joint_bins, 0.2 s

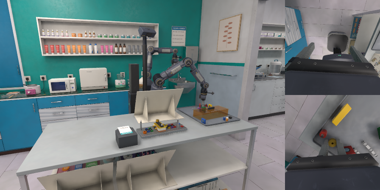R joints 6 54 -19 83 -7 40 29, 529 -334 19, 0 0 -100, -64 -76 0, 24. L joints -20 14 4 87 -19 88 26, 419 152 385, 0 0 -100, 0 -100 0, 110. Torso joints 573. Base. Camera -527 -1747 537, 25 94 -23, 97 -26 -1

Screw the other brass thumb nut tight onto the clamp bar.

128 128 128 128 128 129 128 40 128 128 128 128 128 128 128 255 128 128 128 128
